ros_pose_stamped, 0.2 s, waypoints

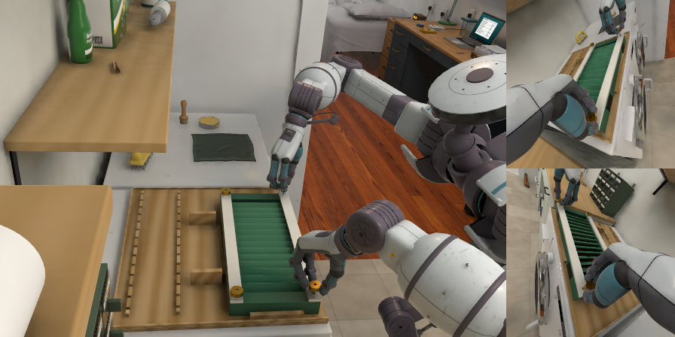R 575 -171 96, 0 0 -100, 65 76 0, 19, tips 21 37 153, 33 76 154, 9 77 154. L 578 246 90, 0 0 -100, -63 78 0, 19, tips 21 -37 153, 34 -76 154, 9 -77 154. Base. Camera 873 1059 825, -14 -87 -48, -99 12 7
right_pose: {position: {x: 0.5745, y: -0.1715, z: 0.0958}, orientation: {x: 0.344, y: 0.939, z: -0.002, w: 0.000}}
right_gripper: {position: 0.0191}
right_thumb: {thumb_x: 0.0211, thumb_y: 0.0371, thumb_z: 0.1534}
right_index: {index_x: 0.0332, index_y: 0.0758, index_z: 0.1540}
right_middle: {middle_x: 0.0088, middle_y: 0.0773, middle_z: 0.1538}
left_pose: {position: {x: 0.5783, y: 0.2462, z: 0.0899}, orientation: {x: -0.333, y: 0.943, z: 0.002, w: 0.001}}
left_gripper: {position: 0.0195}
left_thumb: {thumb_x: 0.0211, thumb_y: -0.0365, thumb_z: 0.1532}
left_index: {index_x: 0.0337, index_y: -0.0755, index_z: 0.1544}
left_middle: {middle_x: 0.0087, middle_y: -0.0773, middle_z: 0.1542}
base: {forward: 0.0000, left: 0.0000, turn_left: 0.000}

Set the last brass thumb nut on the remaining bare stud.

right_pose: {position: {x: 0.5746, y: -0.1714, z: 0.0959}, orientation: {x: 0.344, y: 0.939, z: -0.002, w: 0.000}}
right_gripper: {position: 0.0040}
right_thumb: {thumb_x: 0.0222, thumb_y: 0.0470, thumb_z: 0.1512}
right_index: {index_x: 0.0327, index_y: 0.0717, index_z: 0.1526}
right_middle: {middle_x: 0.0086, middle_y: 0.0733, middle_z: 0.1522}
left_pose: {position: {x: 0.5799, y: 0.2464, z: 0.0872}, orientation: {x: -0.333, y: 0.943, z: 0.002, w: 0.001}}
left_gripper: {position: 0.0041}
left_thumb: {thumb_x: 0.0222, thumb_y: -0.0465, thumb_z: 0.1502}
left_index: {index_x: 0.0330, index_y: -0.0697, index_z: 0.1523}
left_middle: {middle_x: 0.0087, middle_y: -0.0725, middle_z: 0.1524}
base: {forward: -0.0001, left: 0.0000, turn_left: 0.000}
